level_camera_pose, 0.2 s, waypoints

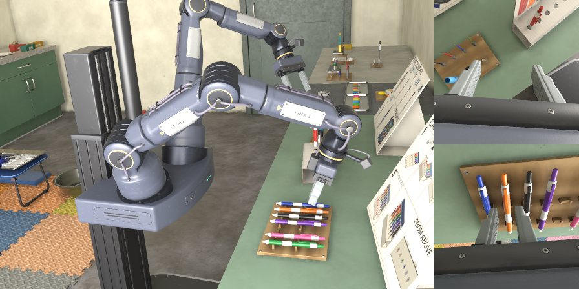R 207 577 1118, -33 94 10, -27 0 -96, 24. L 262 425 1664, 30 85 -44, -82 0 -58, 70. Base. Camera 640, -3 34 94, 100 8 0
R552644529467594510473500404024 L565606666530585456418500442070 B500500500

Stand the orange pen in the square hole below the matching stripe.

R552650529 L566606666530585456418500442070
